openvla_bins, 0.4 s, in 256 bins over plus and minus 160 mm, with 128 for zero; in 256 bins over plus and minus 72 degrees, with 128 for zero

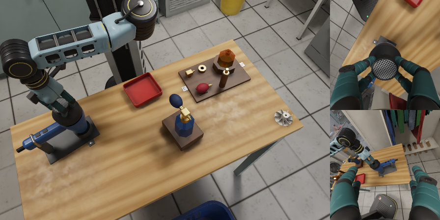R -589 -206 599, 54 81 23, -84 52 15, 112, tips 19 -66 131, 19 66 131, -19 66 131, -19 -66 131. L -323 -13 716, 4 46 89, 88 40 -24, 37, tips 19 26 130, 19 -27 131, -19 -26 131, -19 26 131. Base. Camera 824, -4 -46 -89

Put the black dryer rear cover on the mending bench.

128 128 128 128 128 128 255 128 128 128 128 128 128 128 128 128 128 128 128 128 128 127 127 113 100 50 128 129 129 128 128 128 128 128 128 128 128 128 128 128 128
